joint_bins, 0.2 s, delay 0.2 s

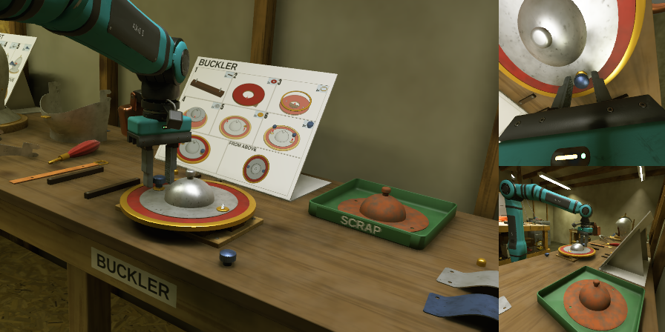R joints -42 -4 110 0 74 -50, 462 364 56, 0 0 -100, -100 -4 0, 35. Camera 58 -403 342, 61 74 -28, 79 -61 7

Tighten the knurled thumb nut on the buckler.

128 128 128 128 129 43 82
